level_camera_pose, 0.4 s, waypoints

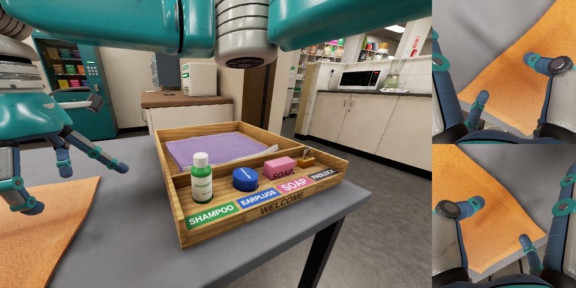R -234 134 180, 0 100 -1, 39 -1 -92, 68, tips 0 -41 123, 90 0 114, 0 41 123, -96 0 108. L -444 151 92, 0 100 0, -39 0 92, 68, tips 0 41 123, 95 0 109, 0 -41 123, -94 0 110. Base. Camera 206, 0 37 93, 100 0 0
R442534295500600499539499408068t500500500i500500500m500500500r500500500 L389538273500600500461500592068t500500500i500500500m500500500r500500500 B500500500

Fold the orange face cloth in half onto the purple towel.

R442547297500600498540499408068i504500496 L389547274500600500460500592068t500501500i501500499r497500497 B501500501
